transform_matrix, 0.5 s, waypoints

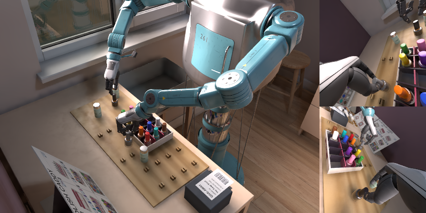R 423 -296 105, 4 2 -100, 82 57 4, 17, tips 15 24 125, 15 69 125, 6 44 74. L 524 -33 94, 3 -3 -100, -77 64 -5, 5, tips 15 -31 124, 16 -59 125, 7 -43 71. Base. Camera 947 677 922, -49 -59 -64, -78 63 1
right matrix: -0.567 0.823 0.039 0.423 0.823 0.567 0.022 -0.296 -0.005 0.045 -0.999 0.105; gripper: 0.017; thumb: 0.015 0.024 0.125; index: 0.015 0.069 0.125; middle: 0.006 0.044 0.074
left matrix: -0.643 -0.765 0.034 0.524 -0.766 0.642 -0.032 -0.033 0.002 -0.047 -0.999 0.094; gripper: 0.005; thumb: 0.015 -0.031 0.124; index: 0.016 -0.059 0.125; middle: 0.007 -0.043 0.071
base: 0.000 0.000 0.000

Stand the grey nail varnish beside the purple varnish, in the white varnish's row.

right matrix: -0.568 0.822 0.038 0.423 0.823 0.568 0.019 -0.296 -0.006 0.042 -0.999 0.105; gripper: 0.016; middle: 0.006 0.043 0.074
left matrix: -0.642 -0.766 0.023 0.455 -0.767 0.642 -0.023 -0.073 0.002 -0.033 -0.999 0.176; gripper: 0.000; thumb: 0.015 -0.041 0.122; index: 0.017 -0.051 0.123; middle: 0.007 -0.043 0.066
